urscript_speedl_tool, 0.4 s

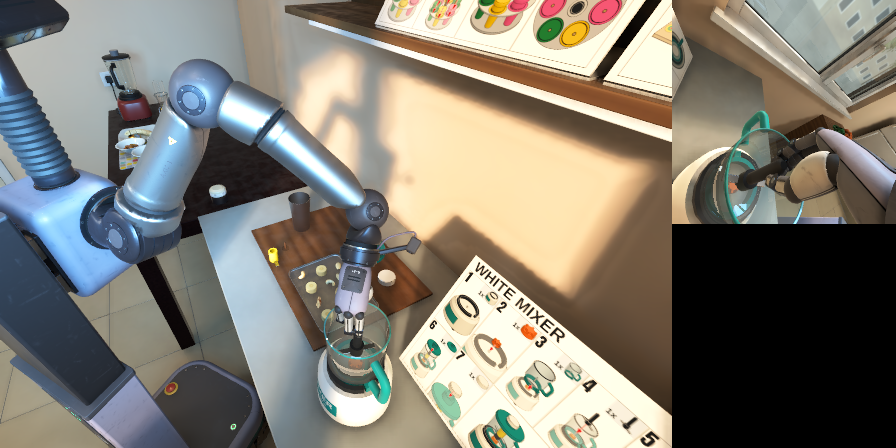R 33 497 343, 0 100 0, -29 0 -96, 6, tips 12 28 104, 19 50 106, 5 43 105, -8 36 47. Base. Camera 726, 0 62 78, 100 1 0

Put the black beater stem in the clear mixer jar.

speedl(in_tool([-0.001, -0.001, 0.023, 0.00, 0.00, 0.00]), a=5)
rq_move(255)
set_thumb([0.000, 0.000, 0.000])
set_index([0.000, 0.000, 0.000])
set_middle([0.000, 0.000, 0.000])
set_ring([0.000, 0.000, 0.000])
set_base([0.000, 0.000, 0.000])
